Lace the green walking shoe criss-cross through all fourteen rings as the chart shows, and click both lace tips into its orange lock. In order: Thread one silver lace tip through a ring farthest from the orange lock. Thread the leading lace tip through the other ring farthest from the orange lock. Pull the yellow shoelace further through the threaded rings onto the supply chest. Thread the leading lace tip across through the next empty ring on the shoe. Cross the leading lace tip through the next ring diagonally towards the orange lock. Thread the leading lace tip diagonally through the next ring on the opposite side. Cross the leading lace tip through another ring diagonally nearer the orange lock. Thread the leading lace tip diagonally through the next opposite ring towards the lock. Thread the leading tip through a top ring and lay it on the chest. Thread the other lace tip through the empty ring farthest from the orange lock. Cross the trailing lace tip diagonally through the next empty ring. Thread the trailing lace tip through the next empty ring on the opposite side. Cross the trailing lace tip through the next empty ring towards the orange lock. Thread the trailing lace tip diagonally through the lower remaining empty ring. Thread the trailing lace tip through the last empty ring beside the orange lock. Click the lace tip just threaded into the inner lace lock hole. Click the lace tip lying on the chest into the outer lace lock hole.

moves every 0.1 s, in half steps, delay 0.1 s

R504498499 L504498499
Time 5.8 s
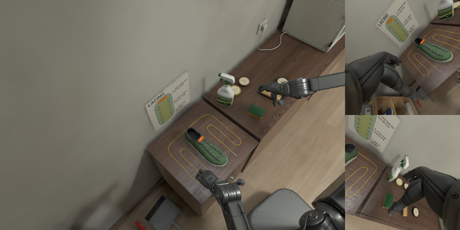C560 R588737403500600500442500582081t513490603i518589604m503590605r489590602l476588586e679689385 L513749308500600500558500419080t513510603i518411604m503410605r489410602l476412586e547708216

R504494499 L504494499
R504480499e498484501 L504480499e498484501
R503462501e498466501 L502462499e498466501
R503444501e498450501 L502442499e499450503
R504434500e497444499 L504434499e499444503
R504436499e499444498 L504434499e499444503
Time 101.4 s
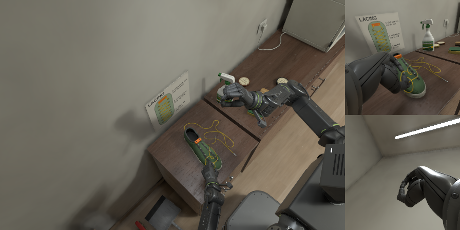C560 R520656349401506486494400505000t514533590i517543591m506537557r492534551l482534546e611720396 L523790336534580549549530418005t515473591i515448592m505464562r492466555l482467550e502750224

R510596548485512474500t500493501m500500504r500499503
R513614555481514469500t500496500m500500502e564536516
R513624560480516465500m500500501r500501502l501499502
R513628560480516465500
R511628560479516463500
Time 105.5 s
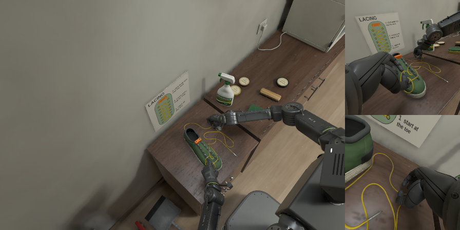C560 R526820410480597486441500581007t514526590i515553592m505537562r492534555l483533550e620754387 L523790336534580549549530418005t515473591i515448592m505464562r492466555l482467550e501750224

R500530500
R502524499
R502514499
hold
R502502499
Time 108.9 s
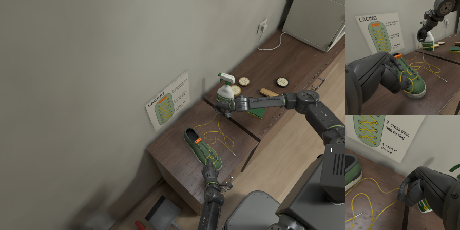C560 R535788416476597490441494581000t515533591i516543592m505537555r491535549l482534545e635741396 L523790336534580549549530418005t515473591i515448592m505464562r492466555l482467550e501750224

R506398498505498507500e510458513
R506398500506498504500m500501500
R506398498506500504500t500504498
R506398498507500506500t500503498i501496497m500500501
R506400498505500507500m500500502r500499501l501499501
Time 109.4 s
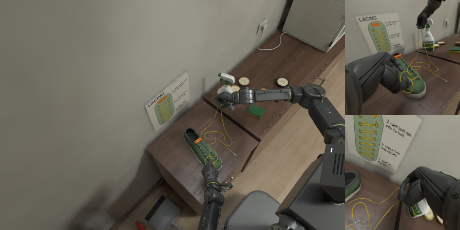C560 R536766416472596494442488580000t515533591i516543592m505538554r491536549l482535544e638732399 L523790336534580549549530418005t515473591i515448592m505464562r492466555l482467550e502750224

R506402500505500507500r500499502
R506412498504500505500m500500502
R506424498504500505500l500500501
R504450499
hold
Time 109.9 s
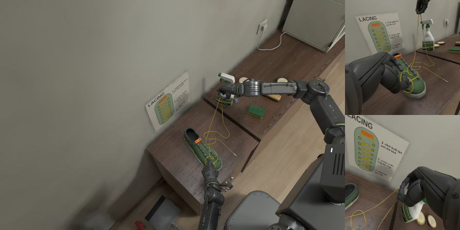C560 R536748416468595497442483580000t515533591i516543592m505537557r491535550l482534546e638727400 L523790336534580549549530418005t515473591i515448592m505464562r492466555l482467550e502750224

R502490499
hold
hold
hold
hold
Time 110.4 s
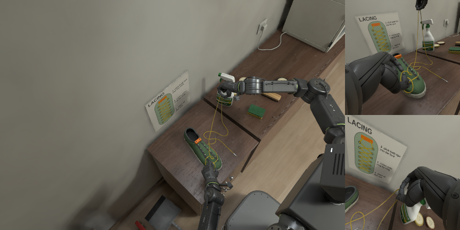C560 R536746417468595497442483580000t515533591i516543592m505537557r491535550l482534546e638726400 L523790337534580549549530418005t515473591i515448592m505464562r492466555l482467550e502750224

hold
R503500497
hold
hold
hold
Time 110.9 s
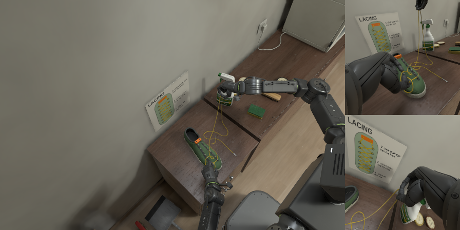C560 R536746416468595497442483580000t515533591i516543592m505537557r491535550l482534546e638726400 L523790336534580549549530418005t515473591i515448592m505464562r492466555l482467550e502750224

hold
hold
hold
hold
hold
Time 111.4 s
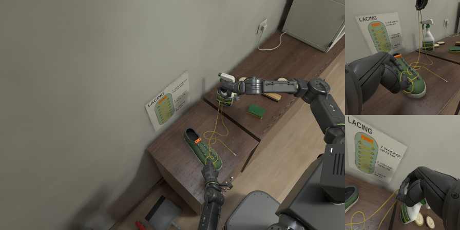C560 R536746416468595497442483580000t515533591i516543592m505537557r491535550l482534546e638726400 L523790336534580549549530418005t515473591i515448592m505464562r492466555l482467550e502750224

hold
hold
hold
hold
hold
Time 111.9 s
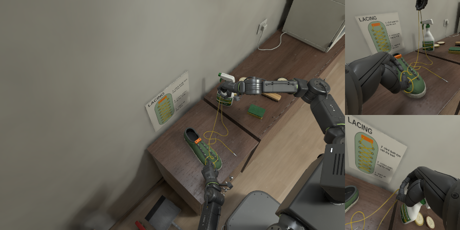C560 R536746416468595497442483580000t515533591i516543592m505537557r491535550l482534546e638726400 L523790336534580549549530418005t515473591i515448592m505464562r492466555l482467550e502750224

hold
hold
hold
hold
hold
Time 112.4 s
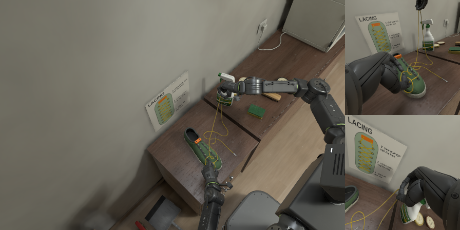C560 R536746416468595497442483580000t515533591i516543592m505537557r491535550l482534546e638726400 L523790336534580549549530418005t515473591i515448592m505464562r492466555l482467550e502750224

hold
hold
hold
hold
hold
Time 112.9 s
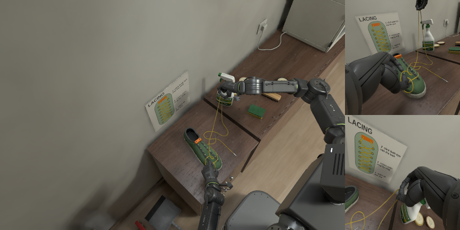C560 R536746416468595497442483580000t515533591i516543592m505537557r491535550l482534546e638726400 L523790336534580549549530418005t515473591i515448592m505464562r492466555l482467550e502750224

hold
hold
hold
hold
hold
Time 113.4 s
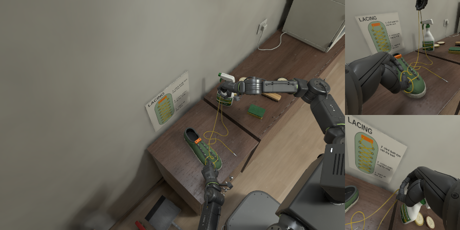C560 R536746416468595497442483580000t515533591i516543592m505537557r491535550l482534546e638726400 L523790336534580549549530418005t515473591i515448592m505464562r492466555l482467550e502750224

hold
hold
hold
hold
hold
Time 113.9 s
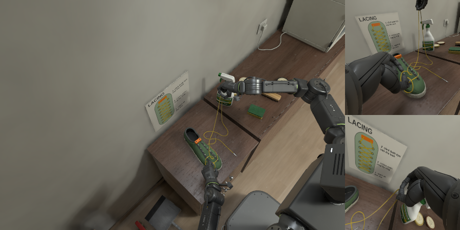C560 R536746416468595497442483580000t515533591i516543592m505537557r491535550l482534546e638726400 L523790336534580549549530418005t515473591i515448592m505464562r492466555l482467550e502750224

hold
hold
hold
B500503498
B501513489
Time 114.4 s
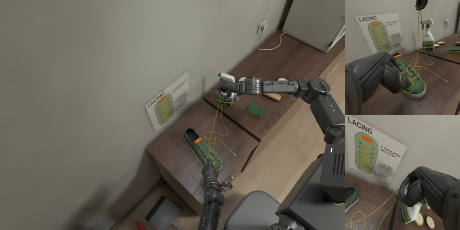C560 R536746416468595497442483580000t515533591i516543592m505537557r491535550l482534546e638726400 L523790336534580549549530418005t515473591i515448592m505464562r492466555l482467550e502750224

B502528477
B503541466
B504549460
B504549461
B503541467
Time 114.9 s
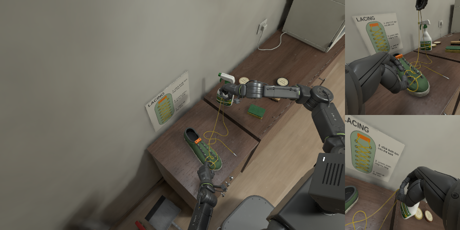C560 R537746411468595501451483585000t515533591i516543592m505537557r491535550l482534546e637726383 L515790334539580545540530413005t515473591i515448592m505464562r492466555l482467550e480750224

B502527477
hold
hold
hold
hold
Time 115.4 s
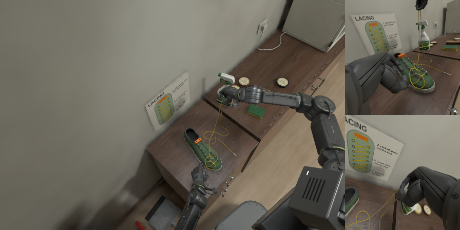C560 R539746410467595502456483588000t515533591i516543592m505537557r491535550l482534546e637726377 L512790333541580543535529411005t515473591i515448592m505464562r492466555l482467550e473750225

hold
hold
R499498498
hold
hold
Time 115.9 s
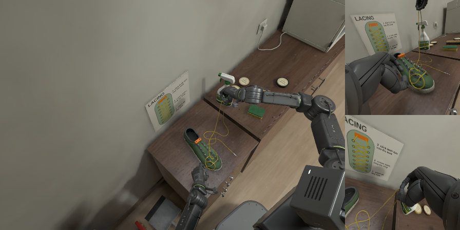C560 R538746409468595502456483588000t515533591i516543592m505537557r491535550l482534546e636726377 L512790333542580543535530411005t515473591i515448592m505464562r492466555l482467550e473750225

hold
hold
hold
hold
hold
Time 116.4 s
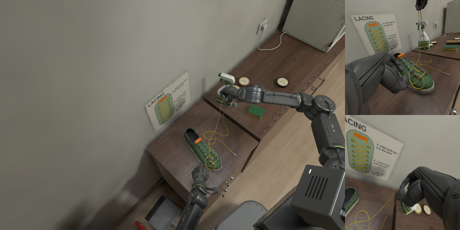C560 R538746410468595502456483588000t515533591i516543592m505537557r491535550l482534546e636726377 L512790333541580543535530411005t515473591i515448592m505464562r492466555l482467550e473750225

hold
hold
hold
hold
hold
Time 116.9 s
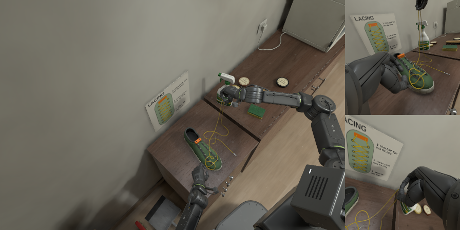C560 R538746410468595502456483588000t515533591i516543592m505537557r491535550l482534546e636726377 L512790333541580543535530411005t515473591i515448592m505464562r492466555l482467550e473750225

hold
hold
hold
hold
hold
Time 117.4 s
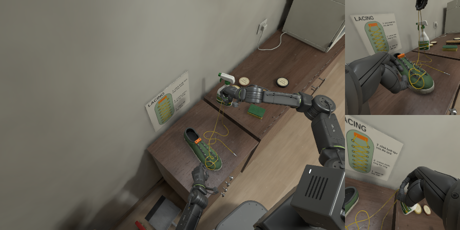C560 R538746410468595502456483588000t515533591i516543592m505537557r491535550l482534546e636726377 L512790333541580543535530411005t515473591i515448592m505464562r492466555l482467550e473750225

hold
hold
hold
hold
hold
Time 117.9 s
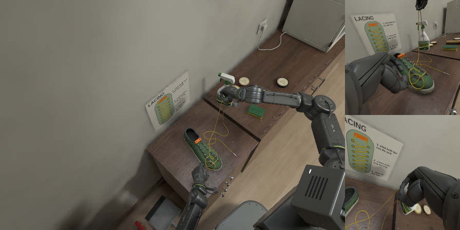C560 R538746410468595502456483588000t515533591i516543592m505537557r491535550l482534546e636726377 L512790333541580543535530411005t515473591i515448592m505464562r492466555l482467550e473750225

hold
hold
hold
hold
R488512503499498498500
